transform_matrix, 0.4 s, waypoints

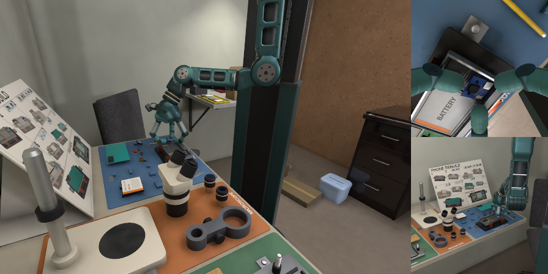R 202 -258 837, -7 -2 -100, -88 47 5, 34, tips 0 -26 136, 22 13 137, -22 13 136. Base. Camera 769 213 1160, -80 -46 -38, -50 86 2
matrix: -0.464 -0.883 -0.071 0.202 -0.884 0.466 -0.018 -0.258 0.049 0.054 -0.997 0.837; gripper: 0.034; thumb: 0.000 -0.026 0.136; index: 0.022 0.013 0.137; middle: -0.022 0.013 0.136
base: 0.000 0.000 0.000

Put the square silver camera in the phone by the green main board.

matrix: -0.464 -0.883 -0.071 0.202 -0.884 0.466 -0.019 -0.258 0.049 0.054 -0.997 0.840; gripper: 0.035
